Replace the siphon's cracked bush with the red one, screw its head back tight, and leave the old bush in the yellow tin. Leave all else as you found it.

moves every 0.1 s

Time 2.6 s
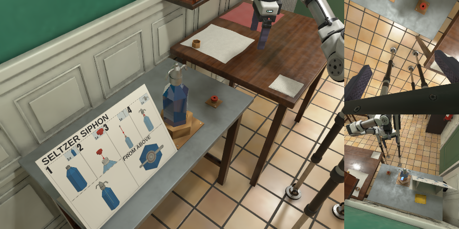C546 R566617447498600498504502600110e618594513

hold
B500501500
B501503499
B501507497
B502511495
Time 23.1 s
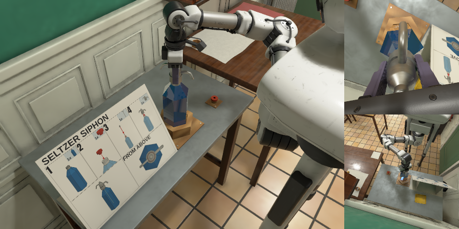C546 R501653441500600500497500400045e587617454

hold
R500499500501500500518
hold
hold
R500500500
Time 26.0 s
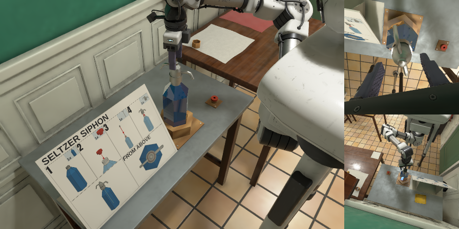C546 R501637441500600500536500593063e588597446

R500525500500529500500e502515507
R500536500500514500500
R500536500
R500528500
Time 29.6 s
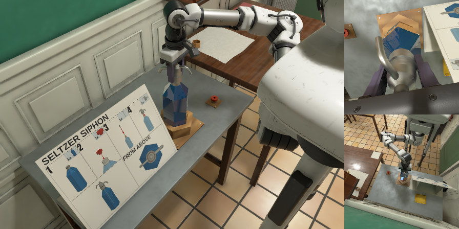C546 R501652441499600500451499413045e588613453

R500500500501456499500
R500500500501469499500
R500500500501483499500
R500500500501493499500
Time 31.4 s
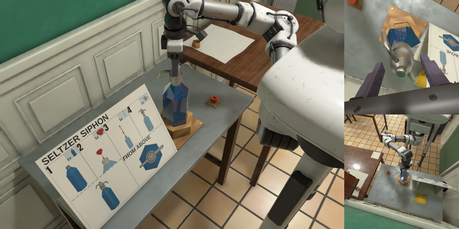C546 R501641441500600500493500400063e585611453

R500479500500537500500
R500491500500551500500e507472487
R500497500500558500500e509470485
R500500500501560500500
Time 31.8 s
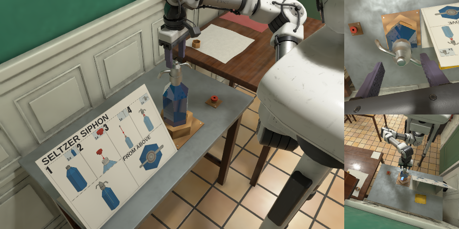C546 R501635441501600500435500424063e587600448

R500500500501561501500e505486492
R500500500500561501500e502500499
R500500500500562501500e500502501
R500500500500562500500e500499500
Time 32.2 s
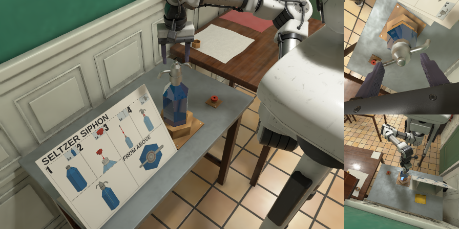C546 R501635441500600500400500500063e588596446

R500500500501561500500e500502501
R500500500501561500500e500502501
R500500500500561500500e501500500
R500500500500562501500e501500500
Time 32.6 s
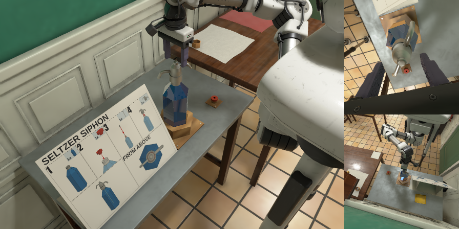C546 R501635441500600500435501576063e588596446

R500500500501562501500e500503501
R500500500501561500500e500500500
R500500500500561500500e500500500
R500500500500562500500e500502501
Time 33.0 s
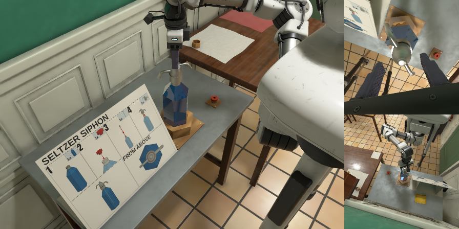C546 R501635441500600500516500599063e588596446

R500500500500562501500e500501500
R500500500501561500500e501498499
R500500500501561500500e500501501
R500500500501561500500e499502501
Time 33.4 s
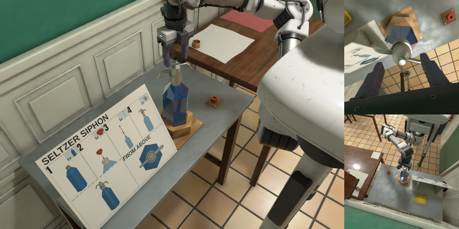C546 R501635441500600500585500552063e588597446

R500500500500562500500e500498499
R500500500500562500500e501497499
R500500500500561501500e501498499
R500501500501561500500e501498499
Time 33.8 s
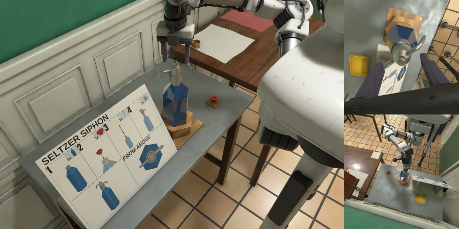C546 R501635441500600500595500469063e589596446

R500502500501559500500e502492495
R500509500500549500500e501501500
R500520500500536500500e503508503
R500532501500520500500e503513506
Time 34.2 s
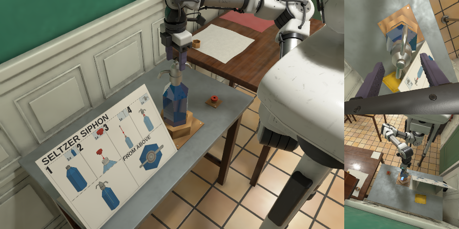C546 R501639441500600500553500415063e589596446

R500538500
R501532500
R500521500
R500510500
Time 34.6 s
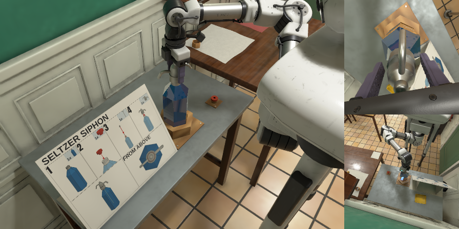C546 R501651441500600501547500412063e590600448

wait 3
R500500500500500500460
R500500500500500500460
R500500500500500500460
hold
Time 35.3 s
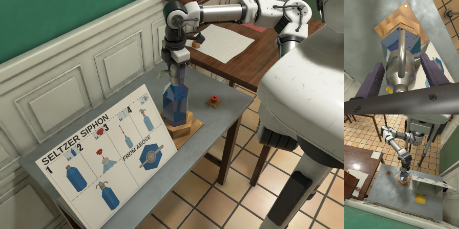C546 R501652441500600501547500412062e590601448

hold
R500500500500500500460
R500500500500500500490
R500500500500500500490
R500500500500496500490
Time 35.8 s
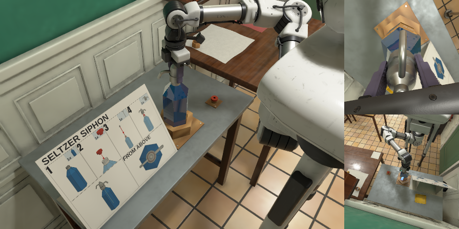C546 R501652441500600500547500412045e590601448

R500500500500489500500
R500499500500476500500
R500499500499461500500
R500499500499450500500e496523510
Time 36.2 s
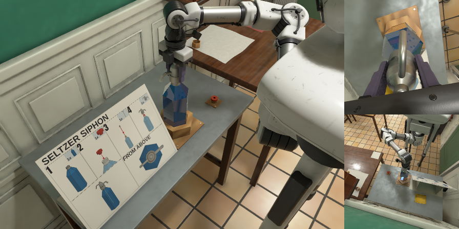C546 R501652441500600501578501438045e590604449

R500499499499445500500
R500499499499444499500e495517507
R500499499499443499500e497507503
R500499500499442499500e499502501
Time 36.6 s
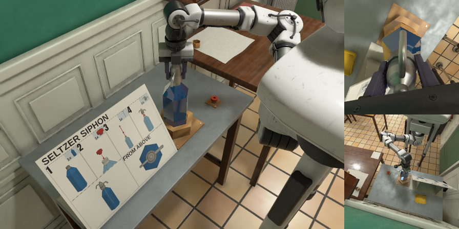C546 R501652441499600501599501513045e589612452

R500499500499442499500e499499500
R500499499499442499500e497503501
R500499499499442498500e498498500
R500499500500442498500e497501501
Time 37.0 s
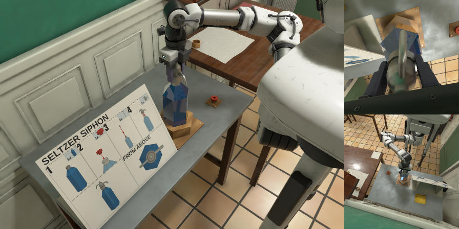C546 R501652441499600500558501581045e588612452

R500499500500443499500e499496499
R500499500500443499500e498499500
R501499500500442499500e500493498
R500499500500442499500
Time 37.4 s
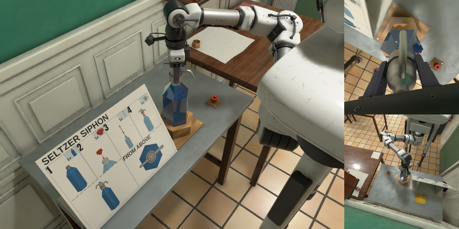C546 R501652441499600500481500598045e588612452

R500499500500442499500e499496499
R500499500500443499500e498499500
R500499500500444499500e500493498
R500498500500446499500
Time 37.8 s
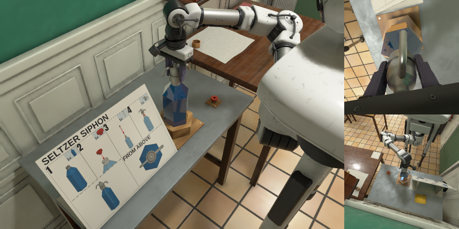C546 R501652441500600500416500555045e588612452

R500497500500448499500e498499500
R500497500500456499500e499494498
R500497499500469499500
R500498500500483500500
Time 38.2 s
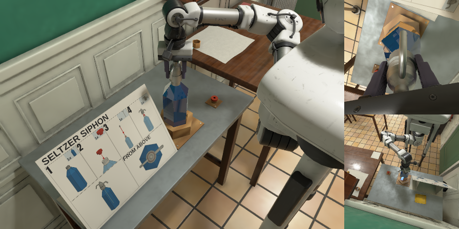C546 R501651441501600500400501504045e588611452

R500499500500493500500
R500500500500498500500
hold
R500499500
R501493500
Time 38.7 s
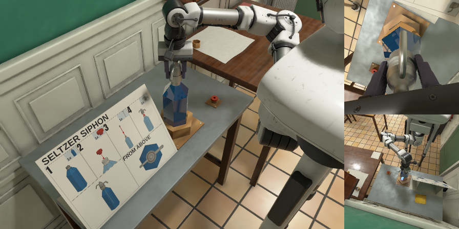C546 R501651441500600500400500500045e588612452

R501483500
R500474501
R498467502
R493475512
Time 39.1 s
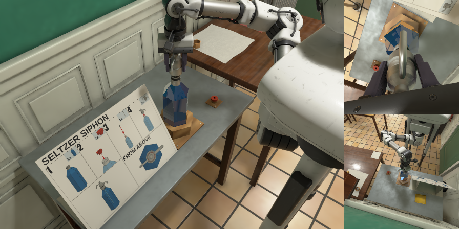C546 R501642441500600500400500500045e587607451

R484492526
R477513539
R474529545
R475539545
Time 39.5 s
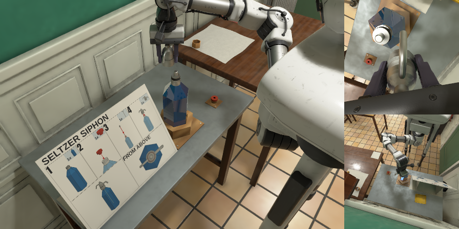C546 R493645455501600499400501500045e579610453

R476545542
R478550539
R480553536
R482556531
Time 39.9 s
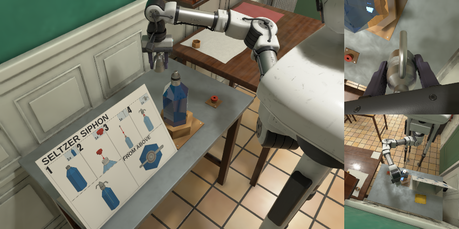C546 R484665471501600499400501500045e571620456

R484559527
R487562522
R490564518501500501500
R493563513
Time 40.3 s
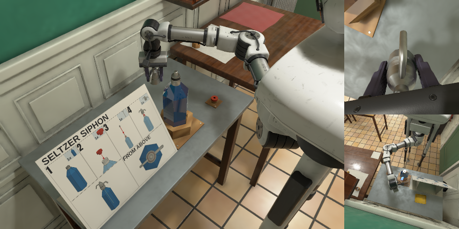C546 R478689481501600499400501500045e565632458

R496561508
R498552503
R499539501
R499523500
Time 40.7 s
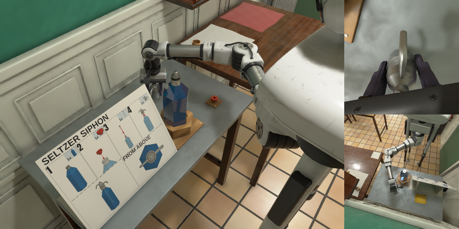C546 R477711483501600500400501501045e563643458

hold
hold
R501499499
hold
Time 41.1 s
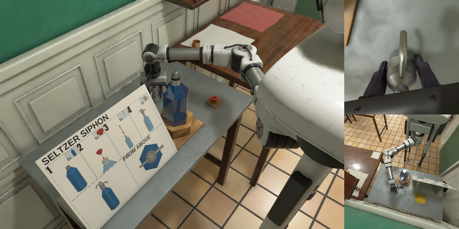C546 R477713483500600500400500500045e563644458

hold
R500500500
hold
R500501500
R500503500
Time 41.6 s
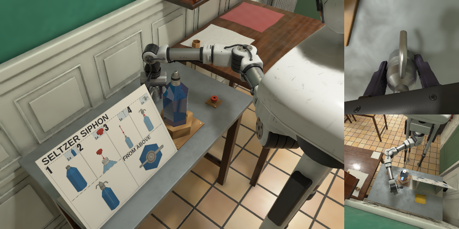C546 R477714483500600500400500500045e563644458

R500505500
R500505500
R500504500
R500504500
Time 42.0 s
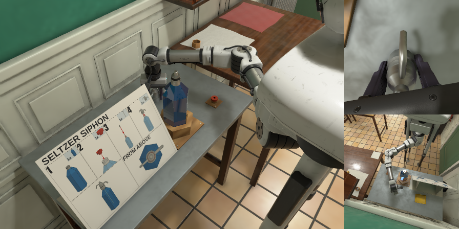C546 R477716483500600500400500500045e563646458

R500504500
R499505500
R500499500
hold
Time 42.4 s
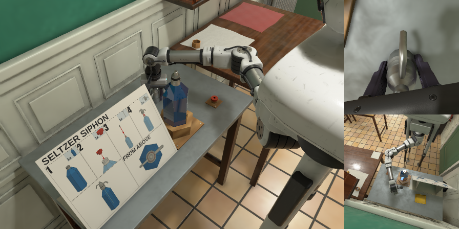C546 R477717483500600500400500500045e563646458

hold
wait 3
R499500500500500500518
hold
hold
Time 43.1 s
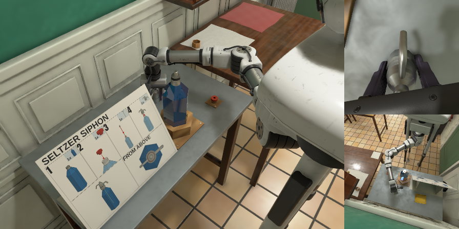C546 R477716483500600500400500500045e563646458

hold
hold
hold
R500496500
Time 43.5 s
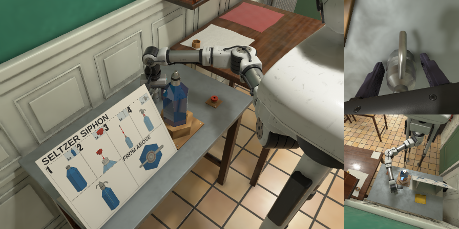C546 R477716483500600500400500500063e563646458

R500486500
R500472500
R501459500
R502449498
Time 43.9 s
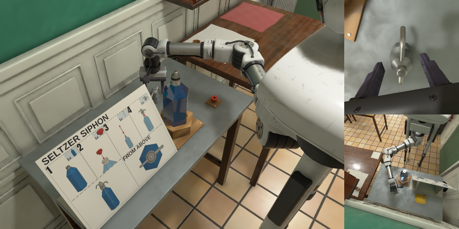C546 R477704483500600500400500500063e563640458

R504441494
R507438488500499500500
R511438483501494502500
R513439479503487505500
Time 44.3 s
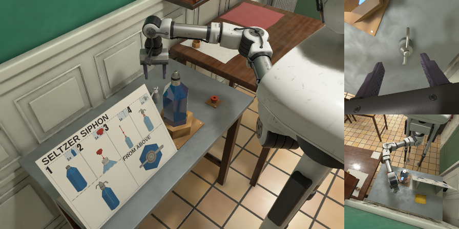C546 R481679478498600502400498495063e568628458

R515439477505478509500
R516441473508470512500e543484494
R518443470511466513500e544491493
R520446466513466512500
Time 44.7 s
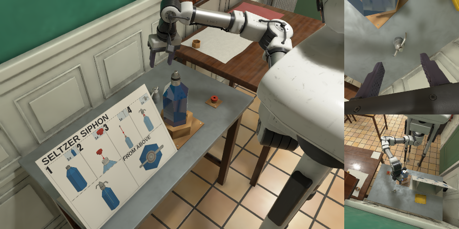C546 R487654466479597511412486454063e584620455

R523451462515466511500
R526459457517467511500
R528471453518469510500
R528484454517472508500
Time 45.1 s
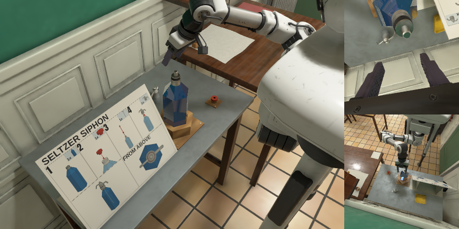C546 R498639448459589520443492418063e603620450

R523497463514478506500
R516505475510485504500
R507506488505492502500
hold
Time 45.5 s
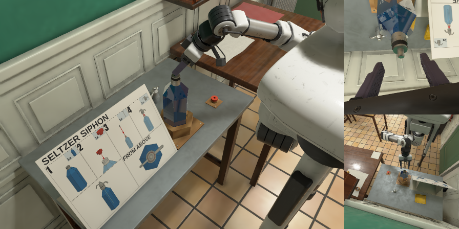C546 R504640440450584523459501409063e613627446

hold
hold
R499502500500500500469
R498504501
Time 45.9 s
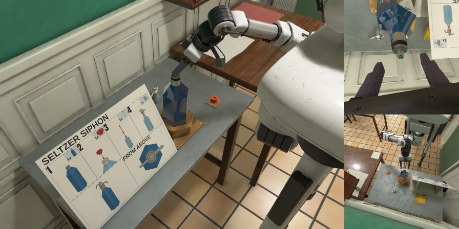C546 R503640440450584523459500409063e612627447

R496508502
R495511503
R494513504
R494512503
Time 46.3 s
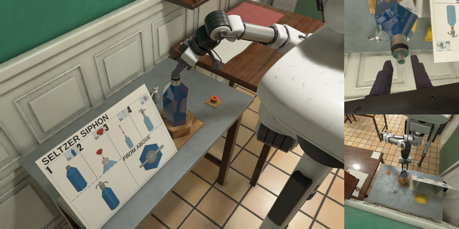C546 R501645441450584523459500409032e612629447

R495509503
R497506502
hold
R499501500
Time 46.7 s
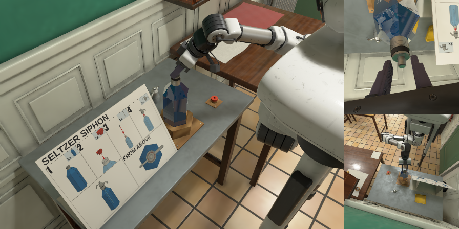C546 R500647442450584523459500409032e611630448

hold
hold
R500500500500500500468
hold
hold
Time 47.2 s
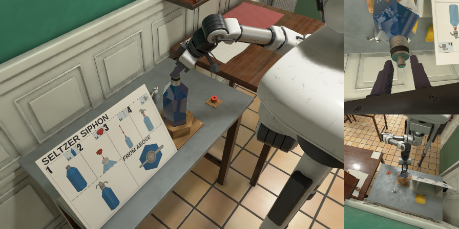C546 R500647442450584523459500409022e611630448

hold
hold
hold
R500498500
R500492500
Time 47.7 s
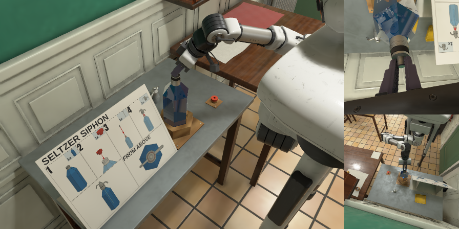C546 R500647442450584523459500409012e611630448

R500483500
R500467500
R500452500
R500442500
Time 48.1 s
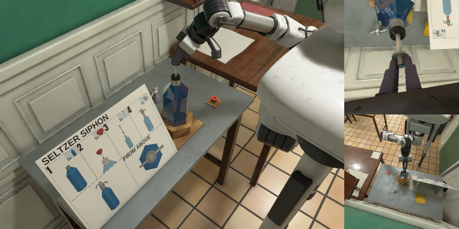C546 R500632442450584523459500409012e608623448

R500439500
R499438500
R499438500
R499438500
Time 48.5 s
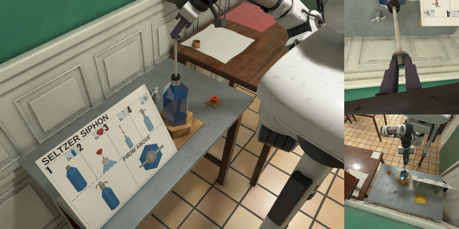C546 R500606442450584522459500409012e603608447

R500438500
R499442502499503501500
R498450507497507503500
R497474524492515507500
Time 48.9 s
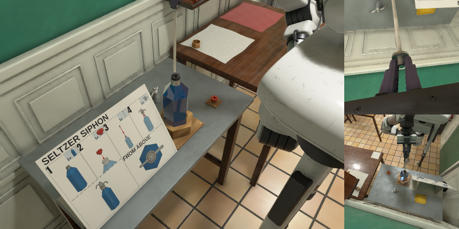C546 R500584443450583523454496411012e596595443

R497499541487522510500
R500525551483528512500
R503540550482530513500
R506549546481531514500
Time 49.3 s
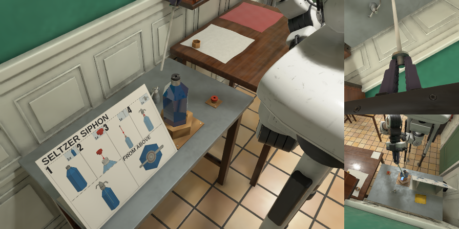C546 R500595463445580524427468440012e601602444

R509553541480531514500
R511556537479530514500
R512558534478530514500
R512559531478529514500
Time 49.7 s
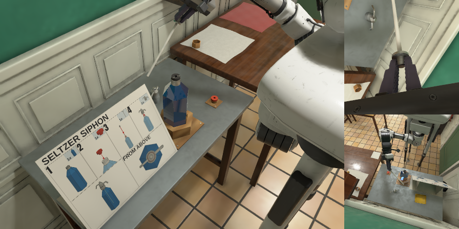C546 R504618478440576525421440488012e612619445

R513560529478529514500
R514560526477529514500
R515560525477528514500
R515561523476527514500
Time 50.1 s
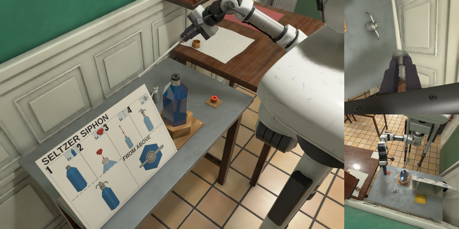C546 R510642489435571526439430538012e621638442

R515562522476527514500
R515562520475527515500
R516562518475527515500
R516563517474526515500
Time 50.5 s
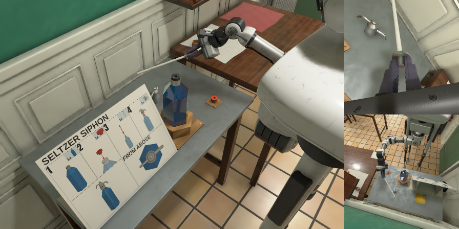C546 R516668497430566527476442578012e626659435

R515564516474525514500
R515564514474525514500
R514564512474524515500
R513562510474523514500
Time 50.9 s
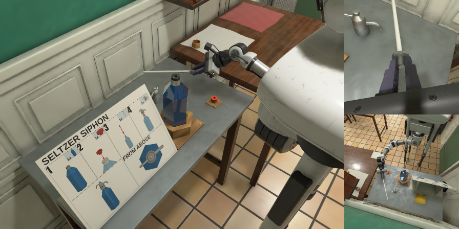C546 R522694502426561528516475596012e627678425

R510558508476521513500
R506546504482515509500
R502533501490509506500
R501517500496503502500
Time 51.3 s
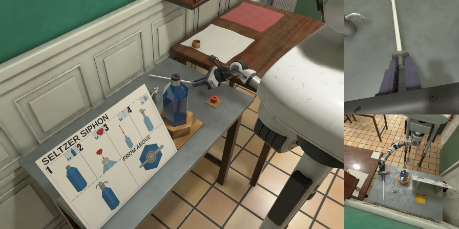C546 R524712504424558529535500594012e624690417

hold
R500500500
R500499500500500500500
R500500500
hold
R500502500
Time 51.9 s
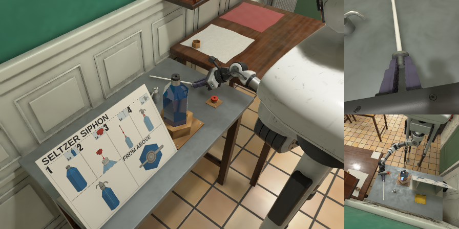C546 R524712504424558529535500594012e623691417

R500503500
R499505500
R499506500
R500506500
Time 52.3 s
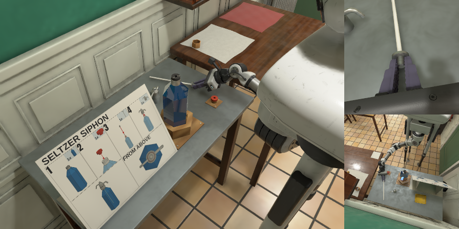C546 R524714504424558529535500594012e623692416

R500504500
R500503500
hold
hold
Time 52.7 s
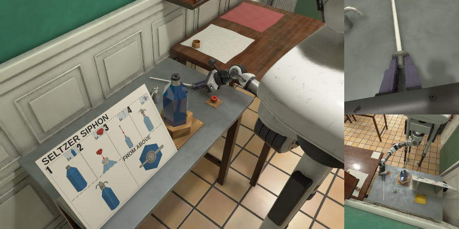C546 R524715504424558529535500594012e623693416

hold
R500501500500500499536
hold
hold
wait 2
